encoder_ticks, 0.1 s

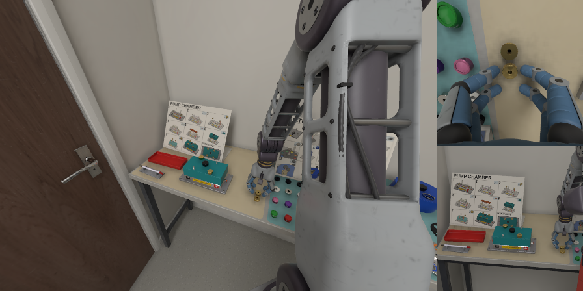R joints 21 26 130 0 24 -72, 667 -151 16, 0 0 -100, 64 77 0, 32, tips 19 -24 147, 18 24 147, -18 23 146, -18 -23 146. Torso joints 410. Base. Head -18 33. Camera 297 162 541, 80 -26 -54, -31 -95 0
2292,2343,3524,2048,2324,1234,32,19,-24,147,18,24,147,-18,23,146,-18,-23,146,410,0,0,2048,1840,2422

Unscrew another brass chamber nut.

2292,2324,3522,2048,2343,1234,32,19,-24,147,18,25,147,-18,23,146,-18,-24,146,410,0,0,2048,1842,2422
